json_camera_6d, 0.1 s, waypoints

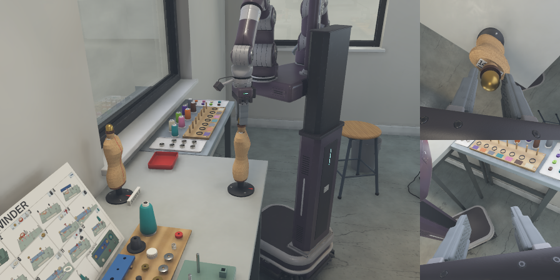R 506 -498 2093, -64 76 -7, -48 -33 81, 60. L 112 -74 1296, 3 91 40, -19 -39 90, 36. Base. Camera 756, -3 -91 -41
{"right": {"position": [0.506, -0.498, 2.093], "rotation": [-0.595, -0.555, -0.581, -0.483, -0.331, 0.811], "gripper": 0.060}, "left": {"position": [0.112, -0.074, 1.296], "rotation": [-0.982, 0.102, -0.161, -0.189, -0.392, 0.900], "gripper": 0.036}, "base": [0.000, 0.000, 0.000]}

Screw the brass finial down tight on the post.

{"right": {"position": [0.505, -0.498, 2.093], "rotation": [-0.589, -0.552, -0.590, -0.497, -0.329, 0.803], "gripper": 0.060}, "left": {"position": [0.112, -0.073, 1.295], "rotation": [-0.784, 0.273, -0.558, -0.620, -0.301, 0.724], "gripper": 0.036}, "base": [0.000, 0.000, 0.000]}
